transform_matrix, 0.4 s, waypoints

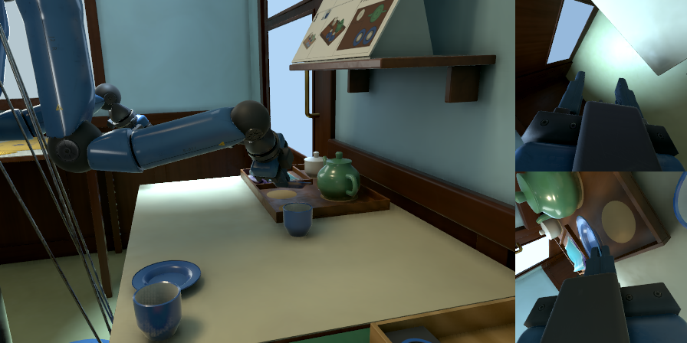R 477 -338 842, 65 31 -70, -63 -30 -72, 4. L 412 176 844, 55 0 -83, -83 0 -55, 50. Base. Camera -141 -984 1088, 63 74 -24, 76 -65 -3
right matrix: 0.431 -0.629 0.647 0.477 -0.902 -0.305 0.305 -0.338 0.005 -0.715 -0.699 0.842; gripper: 0.004
left matrix: 0.005 -0.834 0.551 0.412 -1.000 -0.004 0.003 0.176 -0.001 -0.551 -0.834 0.844; gripper: 0.050
base: 0.000 0.000 0.000

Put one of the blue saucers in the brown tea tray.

right matrix: 0.592 -0.562 0.577 0.518 -0.806 -0.413 0.425 -0.281 0.000 -0.717 -0.697 0.823; gripper: 0.000
left matrix: 0.004 -0.835 0.550 0.412 -1.000 -0.004 0.002 0.176 0.001 -0.550 -0.835 0.844
